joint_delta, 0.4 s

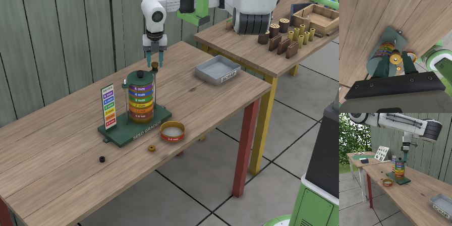R joints 47 77 -95 111 -104 90 107, 718 75 257, 0 0 -100, -67 -74 0, 38. Torso joints 574. Base. Camera -408 1129 1201, 55 -56 -62, -71 -71 1

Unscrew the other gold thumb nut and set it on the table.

R502462530499477544870479 B500500500
